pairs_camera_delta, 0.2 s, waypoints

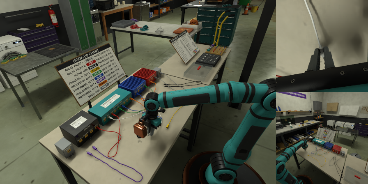R 75 245 1005, -1 86 51, 75 34 -57, 12. Base. Camera 815, -5 -82 -57

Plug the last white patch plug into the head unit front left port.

position x=-66 y=-19 z=-17 rotation rx=+0.9 ry=+13.4 rz=+9.2 grip=-12
